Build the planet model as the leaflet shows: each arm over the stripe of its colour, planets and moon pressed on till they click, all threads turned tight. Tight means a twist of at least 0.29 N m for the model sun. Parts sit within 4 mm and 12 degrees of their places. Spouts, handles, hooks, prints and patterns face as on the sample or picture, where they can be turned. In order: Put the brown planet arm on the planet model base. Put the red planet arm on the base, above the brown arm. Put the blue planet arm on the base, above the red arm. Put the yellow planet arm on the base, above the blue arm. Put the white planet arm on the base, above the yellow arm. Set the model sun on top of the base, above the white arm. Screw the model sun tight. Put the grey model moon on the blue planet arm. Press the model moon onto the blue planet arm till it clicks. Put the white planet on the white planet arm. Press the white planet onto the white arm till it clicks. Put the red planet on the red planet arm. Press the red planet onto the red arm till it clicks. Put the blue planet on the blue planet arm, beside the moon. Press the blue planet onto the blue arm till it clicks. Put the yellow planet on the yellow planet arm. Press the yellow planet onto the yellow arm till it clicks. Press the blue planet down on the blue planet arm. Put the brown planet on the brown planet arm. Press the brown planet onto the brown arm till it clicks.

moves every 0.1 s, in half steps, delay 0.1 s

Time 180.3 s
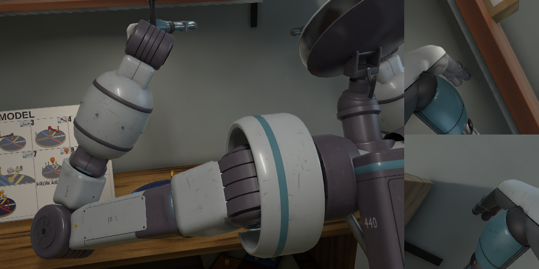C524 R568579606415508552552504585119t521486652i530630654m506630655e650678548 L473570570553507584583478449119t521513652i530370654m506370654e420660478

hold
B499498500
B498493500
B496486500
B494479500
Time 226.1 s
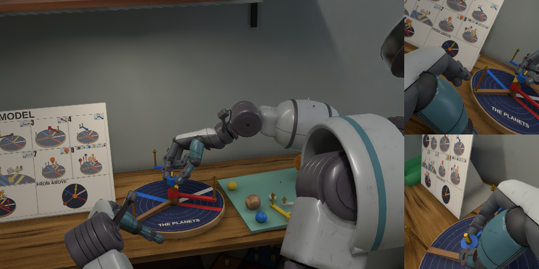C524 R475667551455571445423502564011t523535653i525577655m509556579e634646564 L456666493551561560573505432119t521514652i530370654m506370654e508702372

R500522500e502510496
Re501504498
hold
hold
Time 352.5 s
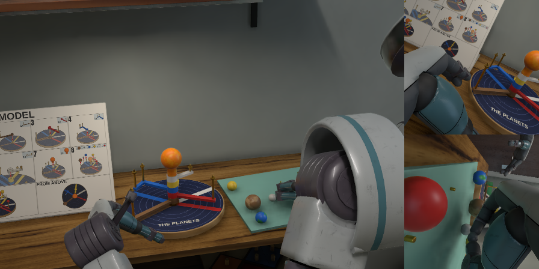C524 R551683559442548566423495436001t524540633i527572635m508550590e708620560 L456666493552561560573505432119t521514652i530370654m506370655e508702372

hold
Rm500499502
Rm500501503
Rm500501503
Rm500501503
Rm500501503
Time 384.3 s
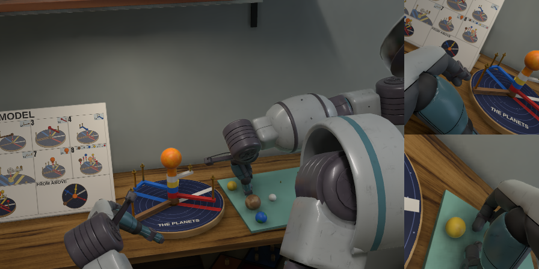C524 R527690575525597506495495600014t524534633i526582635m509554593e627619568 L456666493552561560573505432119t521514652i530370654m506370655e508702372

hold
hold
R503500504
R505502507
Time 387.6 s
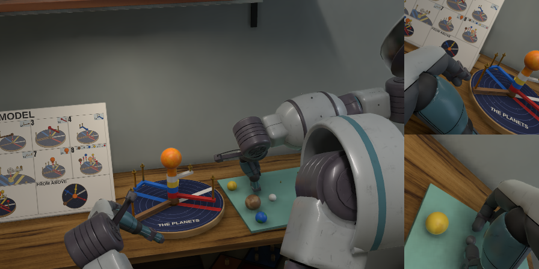C524 R533689578524597506494495600013t524535633i526582635m509554593e633619570 L456666493552561560573505432119t521514652i530370654m506370655e508702372

R501486498501492498500t500503499i500497499m500500498
R500490500501482494500t500500501i500501501m500500501e505476503
R500494500502472488500e501466503
R498494499503466486500
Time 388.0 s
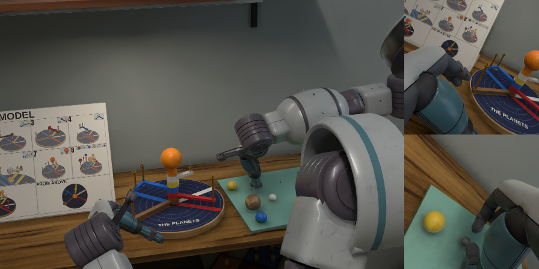C524 R534686578527596510485494599010t524537633i526580635m509554592e634616570 L456666493552561560573505432119t521514652i530370654m506370655e508702372

R498494499503466486500
R499494502503466486500
R499494502505466487500
R500494500507466488500e512470502
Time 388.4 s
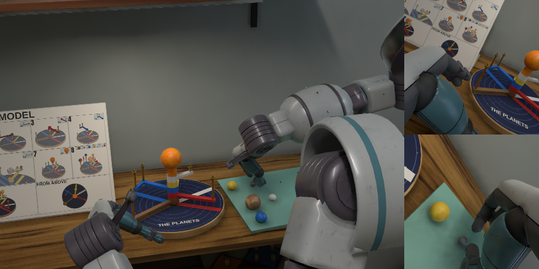C524 R534685579533592519463495593011t524536634i526581635m509554593e635610571 L456666493552561560573505432119t521514652i530370654m506370655e508702372

R500494500507466488500
R499494497509466489500
R498496499509466489500
R498494499508466490500e515470501
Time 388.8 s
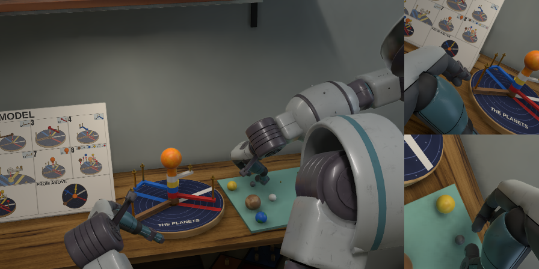C524 R534684579535588533440494580011t524536634i526581635m509554593e637604571 L456666493552561560573505432119t521514652i530370654m506370655e508702372

R500494500509468491500
R501494498512466491500
R498494499512466491500
R498496499511466492500e522474501
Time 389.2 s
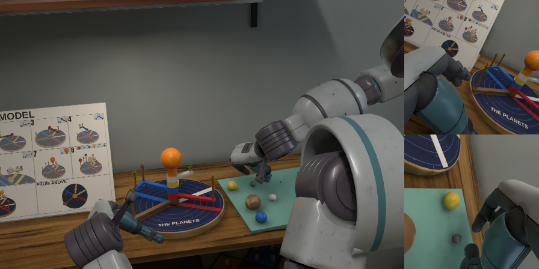C524 R533682580531581550419494559011t524536634i526581635m509554593e640598571 L456666493552561560573505432119t521514652i530370654m506370655e508702372

R498500499512466495500
R499504497512466495500
R501506498512466495500
R501504498514466496500e525486500
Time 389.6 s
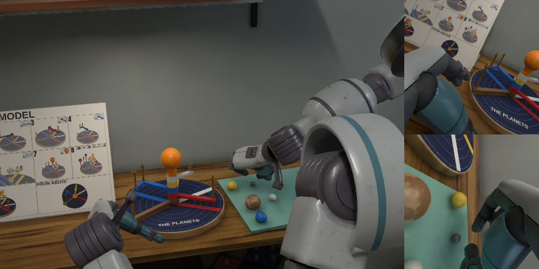C524 R532682580520574564407494536011t524536634i526581635m509554593e645594571 L456666493552561560573505432119t521514652i530370654m506370655e508702372

R500506500515466497500
R500506500514466499500
R500508500513466501500e536498501
R502506501513466501500
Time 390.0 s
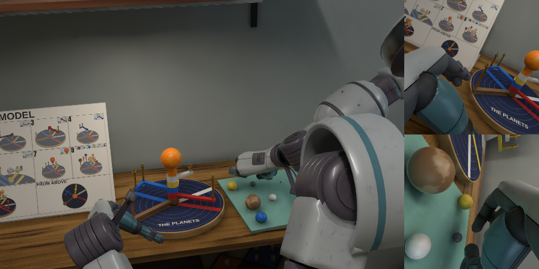C524 R531682580506567574401494514011t524536634i526581635m509554593e651593572 L456666493552561560573505432119t521514652i530370654m506370655e508702372

R501506498513466501500
R501506498513466501500
R502506501514466503500e546512500
R502506501513466505500
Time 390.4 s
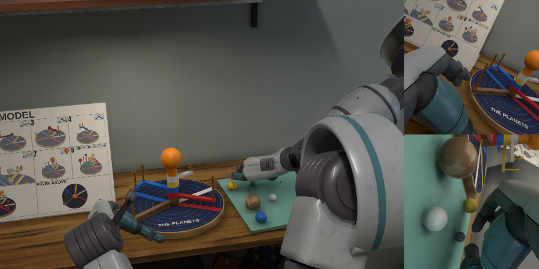C524 R531683580484558580401494485011t524536634i526581635m509554593e658593572 L456666493552561560573505432119t521514652i530370654m506370655e508702372

R502508501513466505500
R502508501513466505500
R502508501512470507500e549534497
R502512501507480504500e529530498
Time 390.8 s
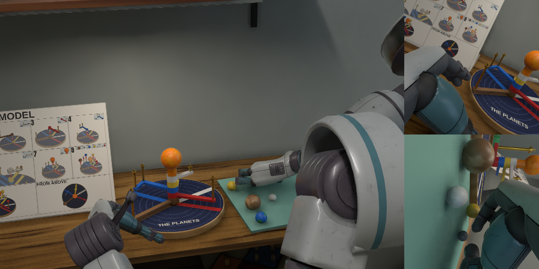C524 R530684580462549578409493460011t524536634i526581635m509554593e669598571 L456666493552561560573505432119t521514652i530370654m506370655e508701372

R500514500e512520500
R497508501
hold
hold
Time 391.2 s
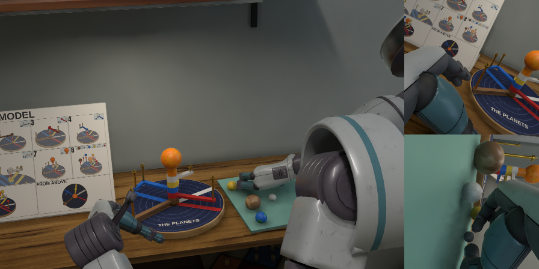C524 R530687580457547577411493454011t524536634i526581635m509554593e673603571 L456666493552561560573505432119t521514652i530370654m506370655e508702372

hold
R500504500
R500506500
R500506500
R502506501
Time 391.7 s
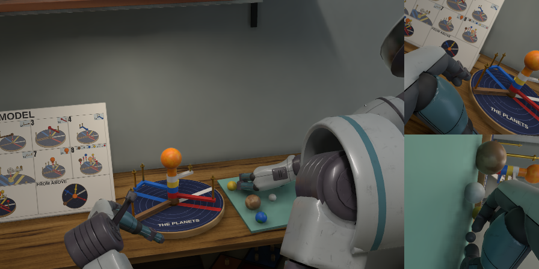C524 R530687580457547577411493455011t524536634i526581635m509554593e673603571 L456666493552561560573505432119t521514652i530370654m506370655e508702372

hold
hold
hold
R500502500t500503500i500496500
Rt500504500i500495500
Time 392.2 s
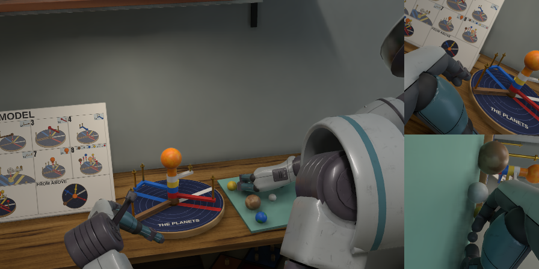C524 R530688580457547577411493455011t524536634i526581635m509554593e673604571 L456666493552561560573505432119t521514652i530370654m506370655e508702372

Rt500504500i500495500
Ri501495500
Rt501502500i501495500
Rt500503500i500498500
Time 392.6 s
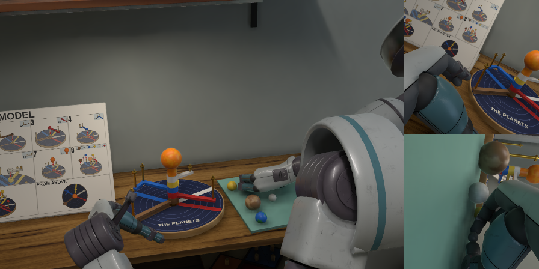C524 R530688580457547577411493455004t524540634i527574636m509554593e673604571 L456666493552561560573505432119t521514652i530370654m506370655e508702372

Rt501500499i500499499m500500499
Rt501500498i500498498m500500496
Rt501500499
Rt500503499i500497499m500500496
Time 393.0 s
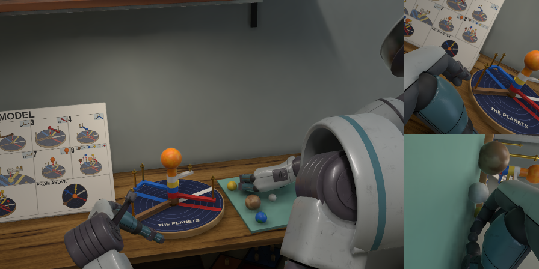C524 R530688580457547577411493455004t524540633i527573635m509554590e673604571 L456666493552561560573505432119t521514652i530370654m506370655e508702372

Rm500500497
Rm500500497
Rt501502500
Rm499499499
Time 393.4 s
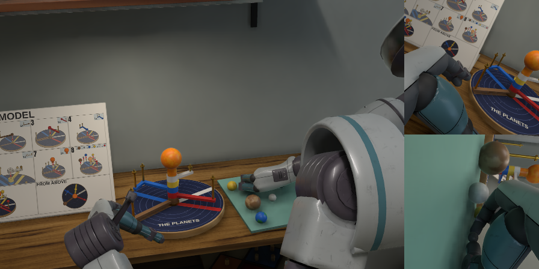C524 R530688580457547577411493455003t523540633i527573635m509554586e673604571 L456666493552561560573505432119t521514652i530370654m506370655e508702372

hold
Rm499499499
hold
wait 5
R500500500
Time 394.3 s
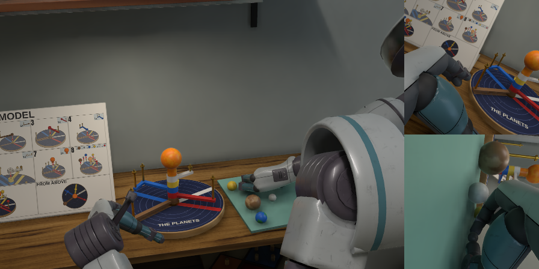C524 R530688580457547577411493455002t524540633i527573635m508553585e673604571 L456666493552561560573505432119t521514652i530370654m506370655e508702372

R500498500
R500494500
R500490500
R500486500m500499499
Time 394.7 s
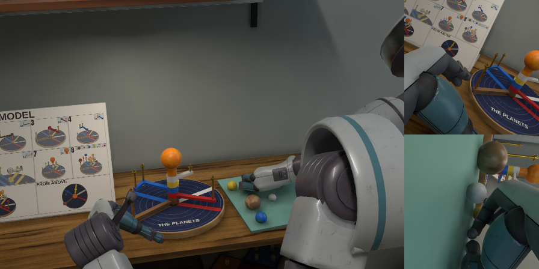C524 R530687580457547577411493455000t524542633i527571635m508553585e673604571 L456666493552561560573505432119t521514652i530370654m506370655e508702372

R500484500
R500490500m500499499
R500496500m500499499
Rm500499499
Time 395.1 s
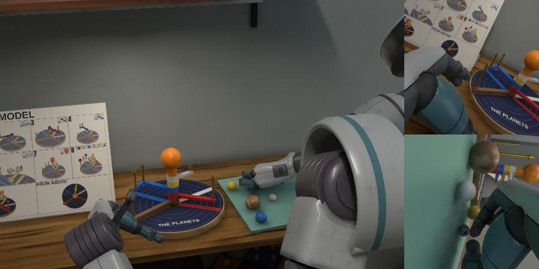C524 R530685580457547577411493455000t525542633i527571634m508552584e673602571 L456666493552561560573505432119t521514652i530370654m506370655e508702372

Rm500499499
Rm500499499
Rm500500498
R500494500m500500498
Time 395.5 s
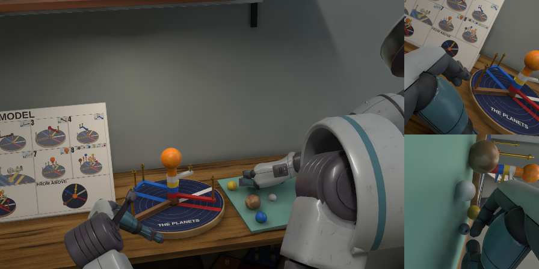C524 R530685580457547577411493455000t525542633i527571634m508551582e673602571 L456666493552561560573505432119t521514652i530370654m506370655e508702372

R500488500m500499499
R500484500498504499500m500499499
R498484499493508496500e484464500
R497484496485516494500e466442500
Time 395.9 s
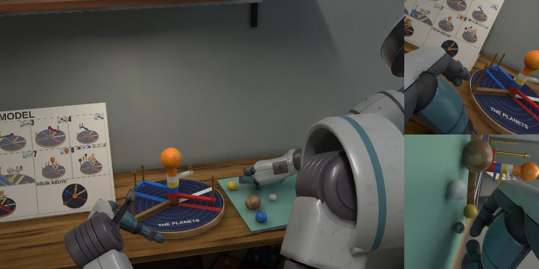C524 R530683580458548577411493456000t525542633i527571634m508550581e673600571 L456666493552561560573505432119t521514652i530370654m506370655e508702372

R498486495480522491500
R500490491476526489500
R502494488474528490500
R502496488473530492500
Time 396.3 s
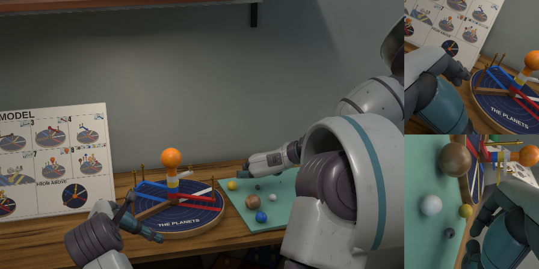C524 R531680579472560575405493470000t525542633i527570634m508550580e665588571 L456666493552561560573505432119t521514652i530370654m506370655e508702372

R501500487473528494500e460464494
R501504487472528496500e471470495
R502504488472528496500
R502508488473528499500
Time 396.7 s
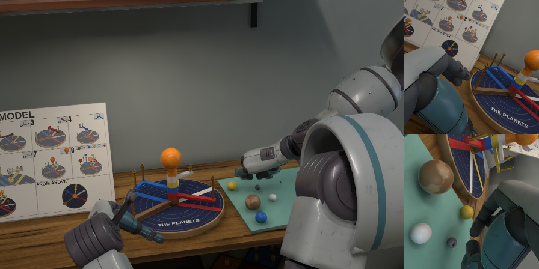C524 R532681575492577563400493495000t525542633i527570634m508550580e657580569 L456666493552561560573505432119t521514652i530370654m506370655e508702372

R500506491474528502500
R504510493473526503500
R504510493473526503500e499506502
R502512492474528506500e496514503
